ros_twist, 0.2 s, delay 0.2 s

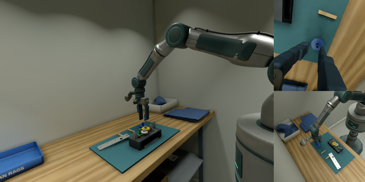R 695 -132 68, 0 0 -100, 99 -14 0, 33. Base. Camera 178 582 370, 60 -79 -13, -80 -59 -8

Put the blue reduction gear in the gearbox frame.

twist: {linear: {x: -0.004, y: 0.017, z: -0.060}, angular: {x: 0.00, y: 0.00, z: 0.00}}
gripper: {position: 0.033}
cmd_vel: {linear: {x: 0.000, y: 0.000}, angular: {z: 0.00}}
